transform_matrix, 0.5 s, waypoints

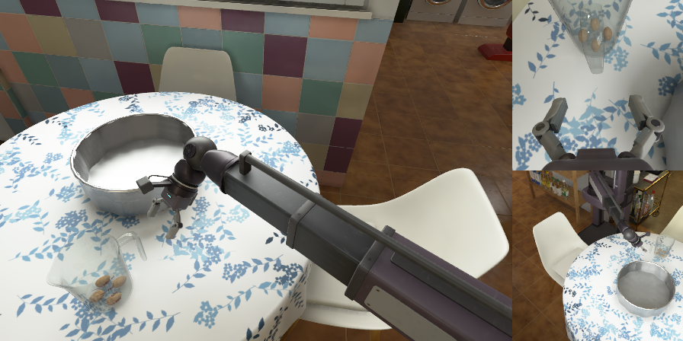R 323 698 856, -53 41 -74, 62 79 0, 70. Camera -50 425 1435, 71 11 -69, 16 -99 2
matrix: -0.582 0.615 -0.531 0.323 0.456 0.788 0.413 0.698 0.673 -0.002 -0.739 0.856; gripper: 0.070

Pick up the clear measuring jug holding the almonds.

matrix: -0.603 0.608 -0.517 0.258 0.462 0.794 0.395 0.748 0.650 -0.001 -0.760 0.852
